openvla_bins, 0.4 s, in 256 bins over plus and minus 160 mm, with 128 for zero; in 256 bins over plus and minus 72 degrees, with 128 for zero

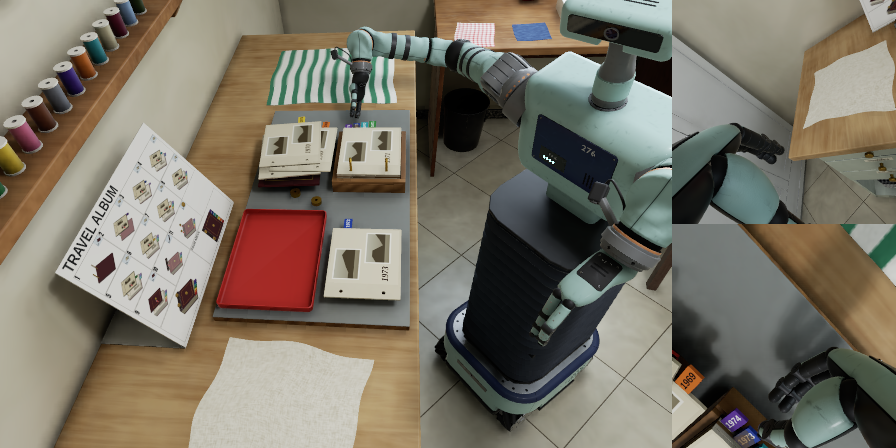R 52 -330 1390, -12 84 -52, 9 53 84, 17, tips 12 25 105, 20 54 105, 5 54 105. L 309 123 651, 8 66 75, 82 -47 32, 81, tips 13 10 103, 18 -89 104, 3 -90 105. Base. Camera 1798, -8 -66 -75

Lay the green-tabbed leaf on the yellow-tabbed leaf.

168 142 111 128 127 127 54 128 128 128 128 128 128 128 128 128 128 128 128 128 128 128 255 128 128 128 128 128 128 128 128 128 128 128 128
